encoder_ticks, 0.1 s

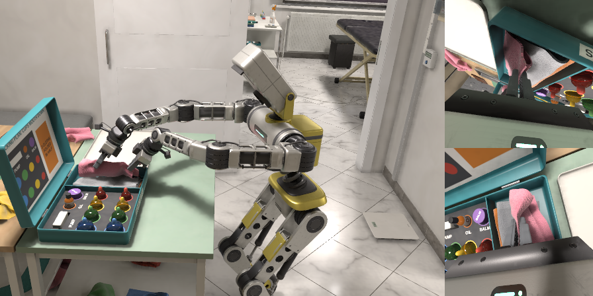R joints 88 21 -85 48 -115 64 53, 719 -210 96, 57 -7 -82, -33 -93 -15, 6. L joints 93 -7 -97 58 -107 51 -121, 592 -163 95, 52 -38 -77, 32 92 -24, 5. Torso joints 331. Base. Camera 811 1433 955, -32 -84 -43, -94 33 5
3050,2285,1086,2594,735,2772,2656,6,3104,1970,945,2710,834,2631,674,5,331,0,0,2048

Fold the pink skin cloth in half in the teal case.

3047,2284,1087,2595,734,2766,2661,5,3103,1973,943,2713,832,2630,675,4,331,0,0,2048
